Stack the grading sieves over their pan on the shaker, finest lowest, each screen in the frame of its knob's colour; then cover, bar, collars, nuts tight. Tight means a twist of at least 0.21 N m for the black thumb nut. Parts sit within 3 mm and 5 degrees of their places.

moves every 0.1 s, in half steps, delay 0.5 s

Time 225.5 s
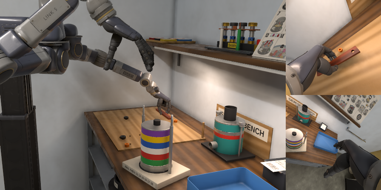C514 R489528454500600500600500508096t515488623i521606624m504606625r487607622l472604602e405524429 L534629672500600501406500467020t515470624i524435625m506435625r490457556l478459551e436548675

Le502500499
hold
hold
B499500501
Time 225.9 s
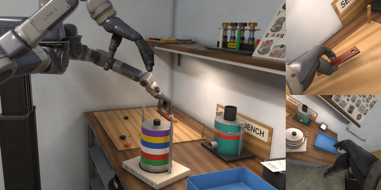C514 R489528453500600500600500508096t515488623i521606624m504606625r487607622l472604602e405524429 L533626656500600500406500467020t515470624i524435625m506435625r490457556l478459551e439547674

B491497505
B476492512
B463488519
L486488496500500497500 B458486522
B462488520
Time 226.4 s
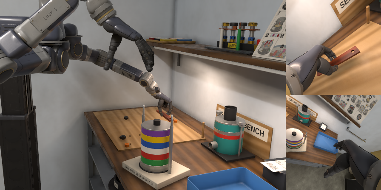C514 R489528454500600500600500508096t515488623i521606624m504606625r487607622l472604602e405524429 L533626656499600500405499467020t515470624i524435625m506435625r490457556l478459551e439547674

B474492514
B490497506
hold
L512512505
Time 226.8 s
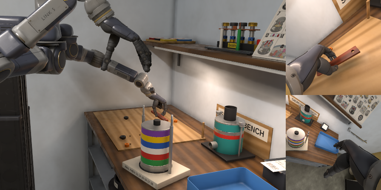C514 R483528454500600500599500513096t515488623i521606624m504606625r487607622l472604602e397524424 L518626658499600500407499463020t515470624i524435625m506435625r490457556l478459551e418547671

hold
hold
hold
hold
